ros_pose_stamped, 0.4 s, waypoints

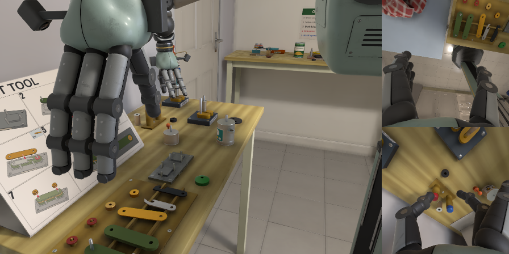R 596 -281 974, -2 0 -100, -71 71 1, 45, tips 0 -32 145, 23 103 129, 0 31 147, -23 103 129. L 357 432 1147, 0 0 -100, 0 -100 0, 126, tips 0 76 145, 23 -74 147, 0 -74 147, -23 -74 147. Base. Camera 201 685 1269, 28 -88 -39, -96 -30 -1
right_pose: {position: {x: 0.5964, y: -0.2809, z: 0.9744}, orientation: {x: 0.382, y: -0.924, z: -0.004, w: 0.008}}
right_gripper: {position: 0.0454}
right_thumb: {thumb_x: 0.0000, thumb_y: -0.0322, thumb_z: 0.1449}
right_index: {index_x: 0.0230, index_y: 0.1030, index_z: 0.1288}
right_middle: {middle_x: 0.0000, middle_y: 0.0308, middle_z: 0.1468}
right_ring: {ring_x: -0.0230, ring_y: 0.1030, ring_z: 0.1289}
left_pose: {position: {x: 0.3571, y: 0.4316, z: 1.1468}, orientation: {x: 1.000, y: 0.000, z: -0.001, w: 0.001}}
left_gripper: {position: 0.1261}
left_thumb: {thumb_x: 0.0000, thumb_y: 0.0757, thumb_z: 0.1449}
left_index: {index_x: 0.0230, index_y: -0.0740, index_z: 0.1466}
left_middle: {middle_x: 0.0000, middle_y: -0.0740, middle_z: 0.1466}
left_ring: {ring_x: -0.0230, ring_y: -0.0740, ring_z: 0.1466}
base: {forward: 0.0000, left: 0.0000, turn_left: 0.000}

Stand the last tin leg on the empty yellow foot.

right_pose: {position: {x: 0.6978, y: -0.2220, z: 0.9443}, orientation: {x: 0.147, y: -0.989, z: 0.000, w: 0.009}}
right_gripper: {position: 0.0460}
right_thumb: {thumb_x: 0.0000, thumb_y: -0.0327, thumb_z: 0.1448}
right_index: {index_x: 0.0230, index_y: 0.1022, index_z: 0.1294}
right_middle: {middle_x: 0.0000, middle_y: 0.0310, middle_z: 0.1467}
right_ring: {ring_x: -0.0230, ring_y: 0.1021, ring_z: 0.1294}
left_pose: {position: {x: 0.3570, y: 0.4326, z: 1.1465}, orientation: {x: 1.000, y: 0.000, z: -0.001, w: 0.001}}
base: {forward: -0.0001, left: 0.0001, turn_left: 0.001}
